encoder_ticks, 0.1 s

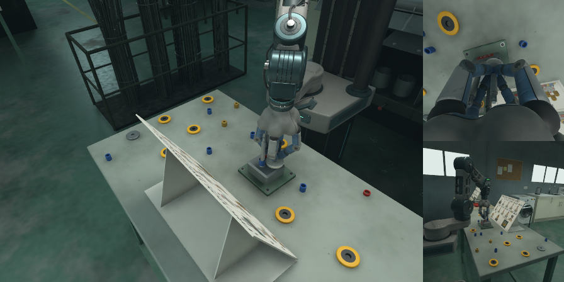R joints -16 -22 -3 130 0 53 8, 432 215 948, 0 0 -100, 86 50 0, 12, tips 0 -16 156, 16 0 156, 0 15 156, -15 0 156. Torso joints 578. Base. Camera 894 598 1503, -41 -64 -65, -80 59 -6
1864,1794,2012,3530,2049,2650,2142,12,0,-16,156,16,0,156,0,15,156,-15,0,156,578,0,0,2048

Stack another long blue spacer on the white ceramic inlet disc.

1864,1794,2022,3541,2049,2626,2143,0,0,1,147,-10,1,139,0,-11,139,10,1,140,578,0,0,2048
